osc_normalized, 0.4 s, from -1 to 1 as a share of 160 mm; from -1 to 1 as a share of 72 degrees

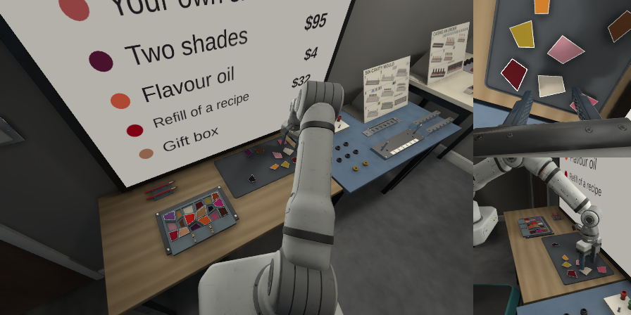R 674 -251 54, 0 0 -100, 74 67 0, 61. Base. Camera 2 136 774, 66 -11 -74, -17 -99 0

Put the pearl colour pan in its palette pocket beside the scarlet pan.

[0.011, -0.027, -0.061, 0.003, 0.000, -0.027, -0.10, 0.000, 0.000, 0.000]
